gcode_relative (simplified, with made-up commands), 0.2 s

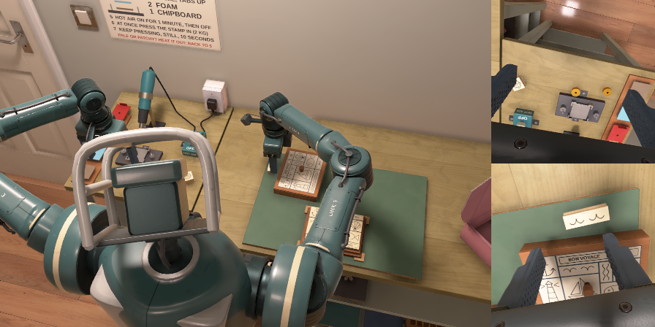R 556 -59 75, -1 -1 -100, 100 6 -1, 61. L 343 309 238, 0 0 -100, 0 100 0, 110. Base. Camera -354 -290 1183, 61 22 -77, 27 -96 -6

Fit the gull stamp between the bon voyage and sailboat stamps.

T1 G91 G1 X11.7 Y12.1 Z-4.9 A0.3 B-0.1 C0.5 S60.8
